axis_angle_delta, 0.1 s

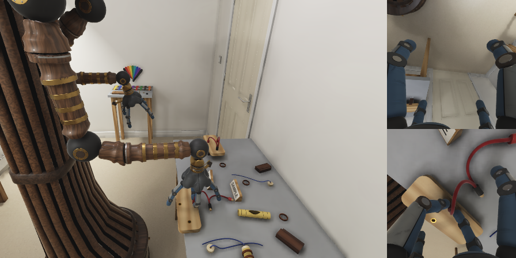R 535 -224 39, 0 0 -100, 2 -100 0, 18, tips 0 -19 178, 117 0 176, 0 19 178, -117 0 176. L 240 425 190, 23 26 -94, -87 48 -8, 195, tips 0 110 179, 110 0 179, 0 -110 179, -110 0 179. Base. Camera 380 -902 757, 16 88 -45, 99 -15 6

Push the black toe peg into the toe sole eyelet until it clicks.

right position: 0.0 0.0 0.0; gripper: 3.2; thumb: 0.0 -0.7 0.0; index: 1.7 0.0 -0.9; middle: 0.0 0.7 0.0; ring: -1.7 0.0 -1.0
left position: 0.0 0.0 0.0; middle: 0.0 0.0 0.0
base: 0.0 0.0 0.0
